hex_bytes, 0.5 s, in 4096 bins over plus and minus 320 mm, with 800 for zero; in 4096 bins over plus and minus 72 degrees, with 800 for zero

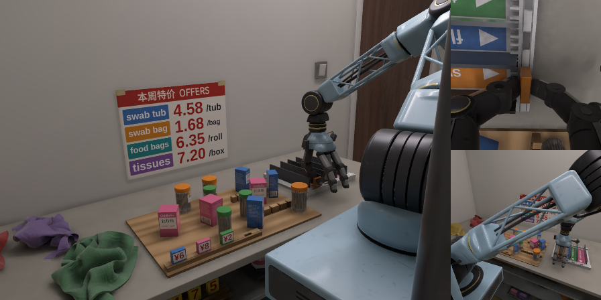R 315 444 1118, 3 100 -4, 56 -5 -83, 5, tips 0 -16 174, 30 96 176, 0 12 177, -30 94 176. Camera 499, -1 28 96, 100 4 0

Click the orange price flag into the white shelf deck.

7FF7FB85B800800800FFF800800800800800800800800800800800800
